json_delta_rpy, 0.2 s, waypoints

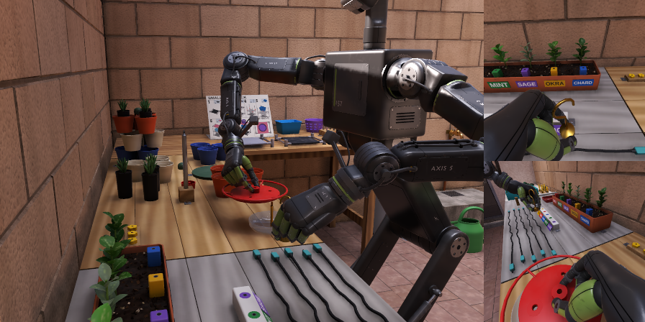R 384 -48 117, -40 50 -77, 77 64 1, 11, tips 16 28 124, 15 62 126, 7 45 63, -10 43 56, -22 42 51. L 481 342 142, 9 -55 -83, -99 -16 0, 10, tips 16 -29 124, 15 -63 125, 7 -45 63, -10 -43 56, -22 -42 51. Base. Camera 840 1014 469, -36 -90 -23, -93 37 0

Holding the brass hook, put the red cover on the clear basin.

{"right": {"position": {"x": -27.5, "y": 25.2, "z": -4.8}, "rotation": {"roll": -0.2, "pitch": 0.1, "yaw": 0.5}, "grip": 0.00, "thumb": {"thumb_x": 2.0, "thumb_y": 20.8, "thumb_z": -6.8}, "index": {"index_x": 3.3, "index_y": -20.8, "index_z": -7.0}, "middle": {"middle_x": -0.1, "middle_y": 0.0, "middle_z": -0.1}, "ring": {"ring_x": 0.2, "ring_y": -0.5, "ring_z": 0.1}, "little": {"little_x": 0.4, "little_y": 0.0, "little_z": 0.0}}, "left": {"position": {"x": 0.1, "y": 0.0, "z": 0.2}, "grip": 0.00, "thumb": {"thumb_x": 0.6, "thumb_y": -17.9, "thumb_z": -5.9}, "index": {"index_x": 3.0, "index_y": 18.8, "index_z": -6.9}, "middle": {"middle_x": 0.0, "middle_y": -0.1, "middle_z": 0.0}, "ring": {"ring_x": -0.2, "ring_y": -0.2, "ring_z": -0.1}, "little": {"little_x": 0.7, "little_y": 0.8, "little_z": 0.6}}}
